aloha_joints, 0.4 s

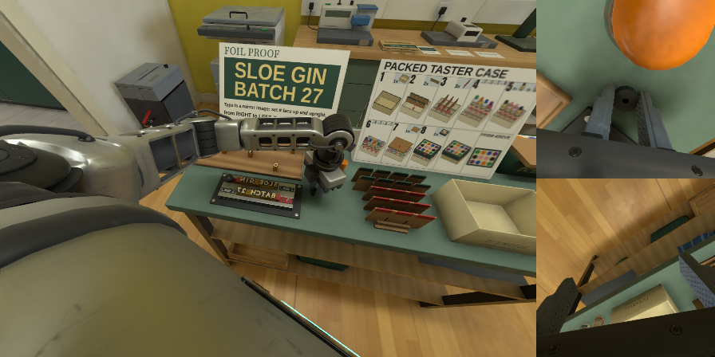R joints 154 85 -128 128 -70 107 -135, 286 -339 256, 0 0 -100, 0 100 0, 110. L joints 59 25 -72 95 -118 95 28, 432 76 13, 0 0 -100, -60 -80 0, 24. Torso joints 407. Base. Head 31 52. Camera 104 39 453, 53 32 -79, 52 -85 0
[1.033, 0.429, -1.264, 1.657, -2.053, 1.664, 0.487, 0.22, 2.696, 1.488, -2.236, 2.242, -1.215, 1.875, -2.363, 1.00, 0.407, 0.000, 0.000, 0.000, 0.550, 0.907]

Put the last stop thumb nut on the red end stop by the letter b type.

[1.072, 0.432, -1.238, 1.689, -2.013, 1.717, 0.506, 0.00, 2.696, 1.488, -2.236, 2.242, -1.215, 1.875, -2.363, 1.00, 0.407, 0.000, 0.000, 0.000, 0.549, 0.907]
